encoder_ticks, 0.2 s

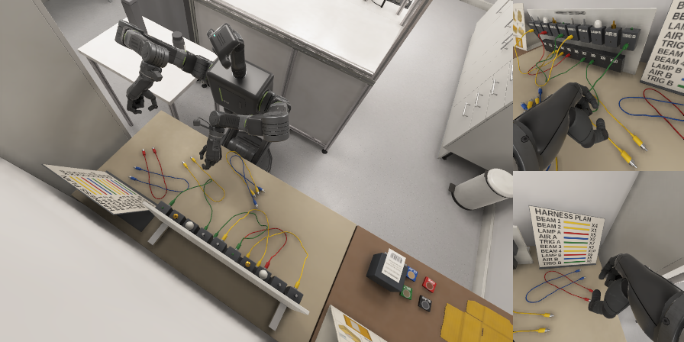R joints 146 43 -91 108 -89 101 -78, 472 -171 322, 16 22 -96, 82 -58 0, 13, tips 17 27 106, 17 66 108, 6 44 74, -10 40 66, -21 39 59. L joints 141 19 -119 133 -112 80 -7, 453 52 101, 39 -36 -85, -67 -74 0, 12, tips 17 -28 107, 17 -66 108, 7 -44 75, -10 -40 66, -22 -39 59. Torso joints 173. Base. Camera 819 459 1105, -42 -15 -89, -51 86 9
3706,2534,1016,3272,1040,3195,1156,13,17,27,106,17,66,108,6,44,74,-10,40,66,-21,39,59,3650,2259,692,3556,776,2956,1973,12,17,-28,107,17,-66,108,7,-44,75,-10,-40,66,-22,-39,59,173,0,0,2048

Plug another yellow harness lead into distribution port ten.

3705,2534,1015,3272,1040,3195,1157,13,17,27,106,17,66,108,6,44,74,-10,40,66,-21,39,59,3637,2305,674,3583,689,2886,1894,12,17,-28,107,17,-66,108,7,-44,75,-10,-40,66,-22,-39,59,173,0,0,2048
